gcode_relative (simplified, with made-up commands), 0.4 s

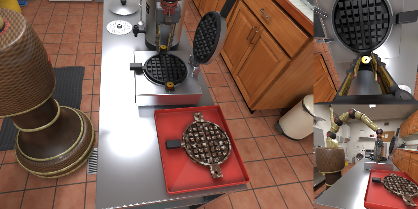R 702 -203 927, 1 1 -100, -94 35 -1, 36. Camera 361 -826 1445, 29 51 -81, 92 -39 8

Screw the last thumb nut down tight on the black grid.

G91 G1 X-0.4 Y0.4 Z-0.7 A-0.3 B0.1 C51.2 S21.1
